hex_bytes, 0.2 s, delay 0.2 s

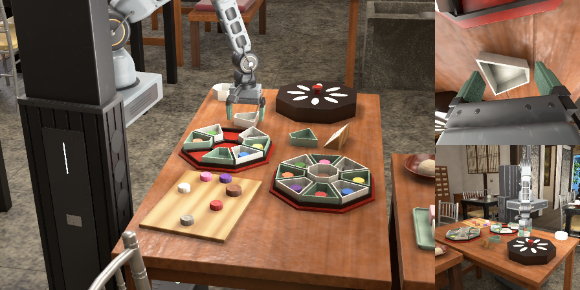R 73 805 1945, 0 100 0, -97 0 23, 94. Base. Camera 834, -1 42 91, 100 2 0

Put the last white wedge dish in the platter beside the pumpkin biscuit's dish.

80080080080080080046D800800800
